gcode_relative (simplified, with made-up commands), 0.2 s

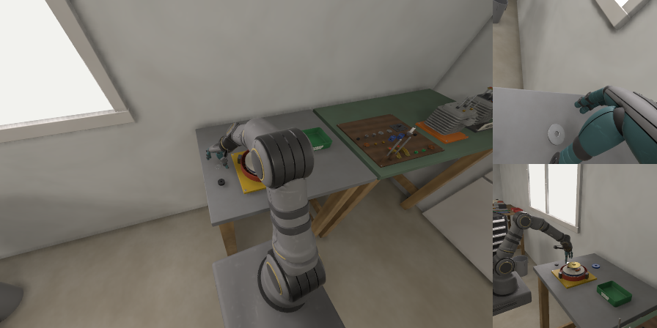R 533 73 29, 0 0 -100, 79 61 0, 81, tips 13 -11 103, 18 88 104, 4 89 105. Base. Camera 13 132 593, 62 -23 -75, -34 -94 0

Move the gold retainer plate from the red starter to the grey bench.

G91 G1 X0.5 Y-0.8 Z5.6 A0.0 B0.0 C0.0 S77.6
M100 (thumb) -0.4 7.3 0.4
M100 (index) 0.0 -9.3 1.1
M100 (middle) 0.0 -7.0 0.2
